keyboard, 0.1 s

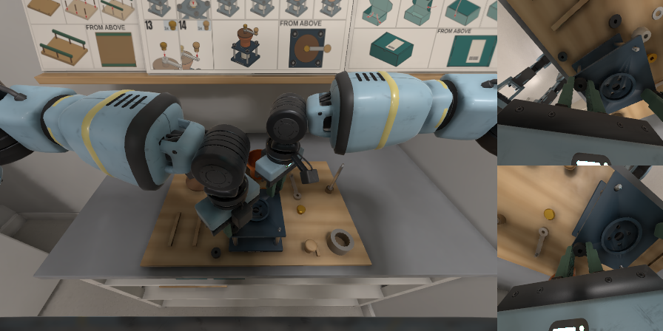R 69 377 283, 0 100 0, -73 0 -68, 23. L -34 376 178, 1 100 0, 73 0 68, 23. Base. Head 0 46. Camera 1351, 0 72 70, 100 0 0

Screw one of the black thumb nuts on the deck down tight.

R> e13 z10 L> e12 z15
